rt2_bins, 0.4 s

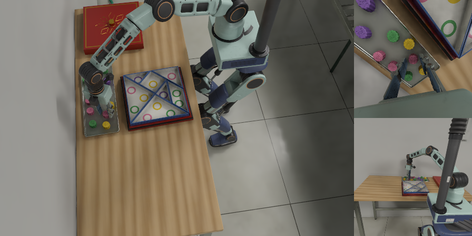R 627 288 39, 0 1 -100, -89 45 0, 41. Base. Camera 420 1099 1378, -6 -48 -88, -99 15 -1

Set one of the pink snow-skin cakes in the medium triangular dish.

0 128 128 128 128 128 128 209 128 128 128
